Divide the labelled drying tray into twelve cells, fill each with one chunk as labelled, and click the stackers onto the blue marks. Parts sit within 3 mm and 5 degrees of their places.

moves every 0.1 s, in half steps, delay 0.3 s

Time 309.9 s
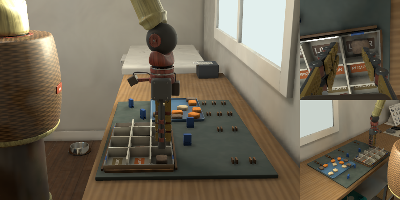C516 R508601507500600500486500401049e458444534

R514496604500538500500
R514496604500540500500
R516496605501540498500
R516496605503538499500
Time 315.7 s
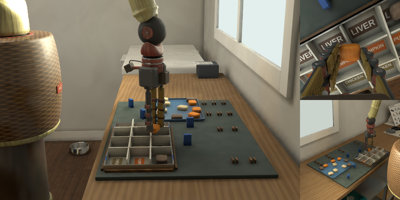C516 R501599528500600501461501408040e457437545

R474504419498472499500
R480512446498482499500
R490508474
hold
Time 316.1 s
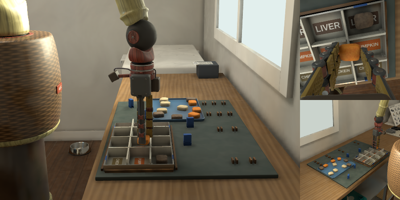C516 R494599506500600500488500401040e451438531

hold
R498496504
hold
hold
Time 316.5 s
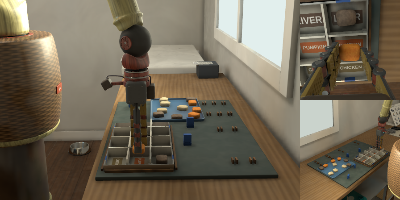C516 R491601498501600500496500400040e450441527

hold
R498496504
hold
hold
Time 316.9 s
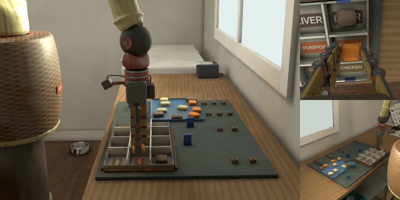C516 R491601498501600500496500400040e450441527

hold
R497520503500498500500
R498540504
R498544504
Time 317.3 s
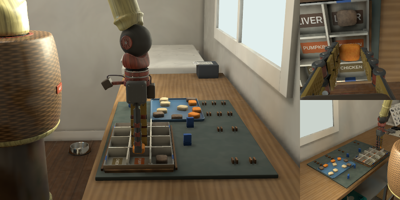C516 R491601498501600500496500400040e450441527

R500528500498500499504
R497514501
hold
hold
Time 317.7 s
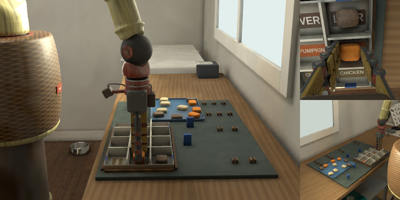C516 R491608498500600500497500400040e452446525

hold
hold
hold
hold
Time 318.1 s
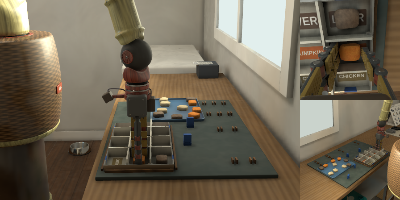C516 R491610498500600499497499400044e453448525

R498466506500500500508
R501440513500504500500
R507440544500518500500
R509466580500532500500
R513486600500538500500
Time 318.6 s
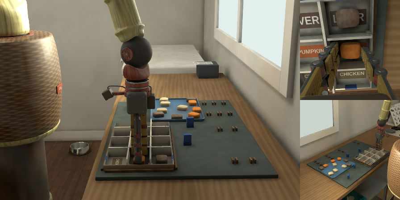C516 R492604499501600499496499400044e451443527

R517494601500540500500
R515496600502540501500
R513496600502540501500
R513496600501540498500
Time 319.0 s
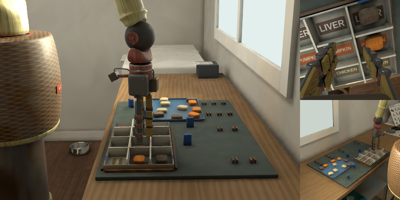C516 R494600515500600499474499403052e453438536

R513496601501540498500
R513496601503540499500
R515498600502540501500
R515498600502540501500
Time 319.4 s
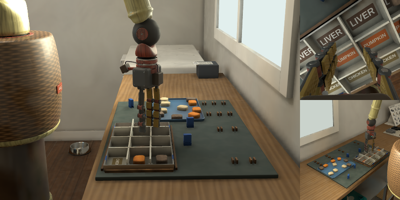C516 R498600536500600499447499415052e457436549

R513498600503540499500
R512496597501540498500
R514496598501540498500
R516496599503540499500
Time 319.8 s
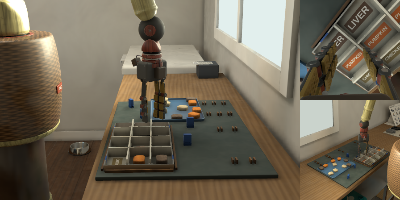C516 R501600558500600499425499434052e460436563

R514498598503540499500
R514498598503540499500
R512498597503540499500
R515496596503540499500
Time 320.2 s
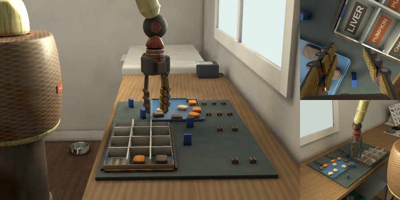C516 R505600579500600499409500459052e461436577

R516498594501538498500
R510508576501530498500
R507514555503520499500
R503510528503510499500
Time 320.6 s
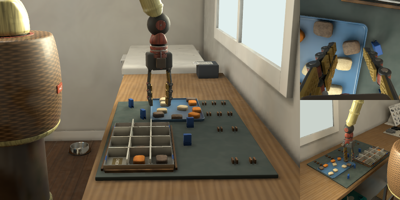C516 R508600601501600500401500488052e462438591

R501500507
hold
hold
hold
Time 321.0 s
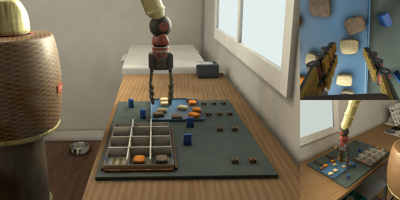C516 R510603611501600499400501500052e463441599

hold
R499496497
hold
hold
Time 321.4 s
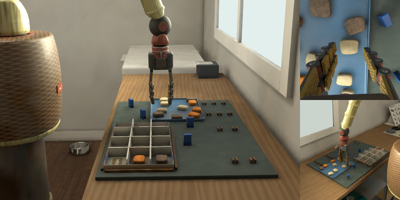C516 R510603611501600500400501500052e463441599

hold
R500516496
R501532494500498500500
R498536495
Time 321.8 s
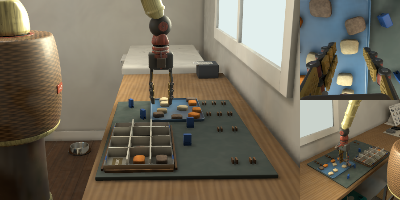C516 R510603611501600500400501500052e463441599

R499524497500500500485
R496512498
R496502498
hold
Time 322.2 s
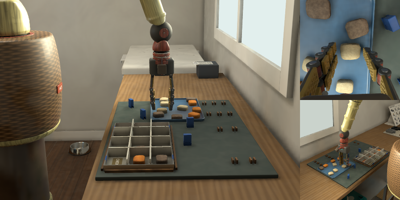C516 R511609610501600500400501499052e465446599

hold
hold
R498498499
hold
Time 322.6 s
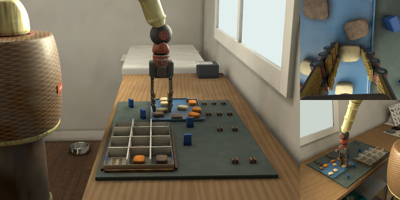C516 R510610610501600500400501500040e466447600

hold
R498468495500496500500
R496440485500490500500
R486434457502478501500
R474454425502466501500
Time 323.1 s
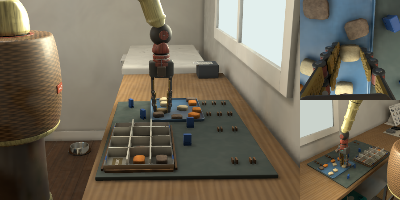C516 R510610610501600500400501499039e466447600

R470474404500462500500
R470490398499460502500
R470498400499460502500
R469498401499460502500
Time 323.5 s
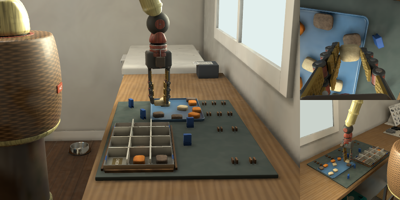C516 R507599599501600501402501481039e461437593

R467496401500460500500
R468496399498460499500
R468496399498462499500
R468496397497462501500
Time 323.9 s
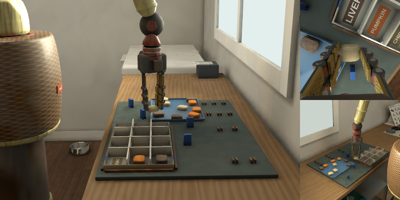C516 R501599578500600501412500453039e460434579

R468498397499460502500
R468498399499460502500
R468498399498460499500
R467498401498460499500
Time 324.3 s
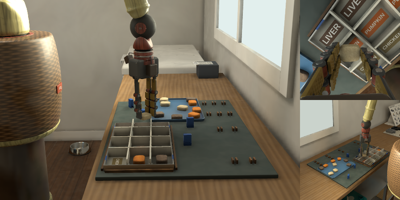C516 R494599556500600500429500430039e457433565

R467498401498460499500
R470498400497462501500
R470498400497462501500
R469498401497460501500
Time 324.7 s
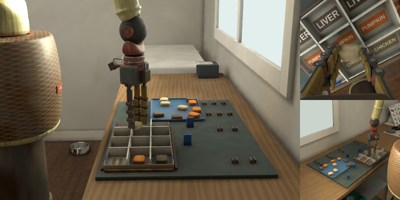C516 R487599535501600501452501412039e453432550

R470496400498460499500
R472498403498462499500
R475506422498470499500
R481512444497480501500
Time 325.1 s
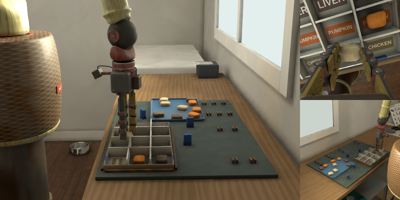C516 R481599513500600500480500402039e448433536

R490508472
hold
R499496502498500499500
hold
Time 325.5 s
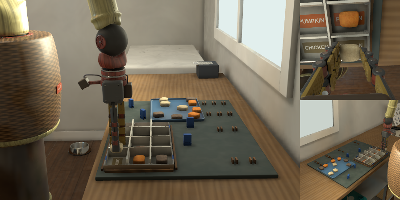C516 R476601498501600500499500400039e443436525

hold
R499520502498498499500
R498540506
R497544507
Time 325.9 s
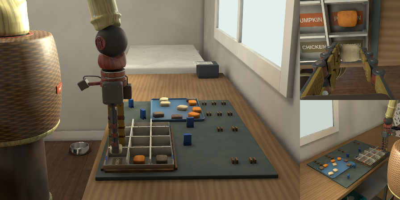C516 R476601497501600500499500400039e443437524

R498528504500500500506
R497514503
R497504503
hold
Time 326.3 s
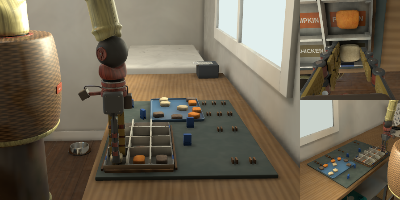C516 R476609498501600499500499400039e445442522

hold
hold
hold
hold
